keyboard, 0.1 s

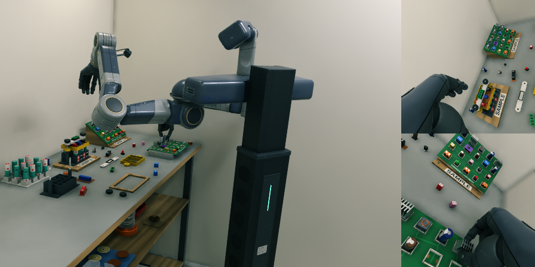R -129 602 2119, -1 100 0, -96 -1 29, 4, tips 15 33 124, 16 60 125, 7 45 62, -10 43 56, -22 41 51. L -378 322 1649, 0 100 0, 56 0 -83, 96, tips 15 12 123, 21 -106 124, 4 -106 125, -13 -107 122, -28 -104 102. Base. Camera 650, 2 26 97, 100 -9 0

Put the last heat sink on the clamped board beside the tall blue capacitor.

R> z2 thumb 0 -1 0 index 0 1 0
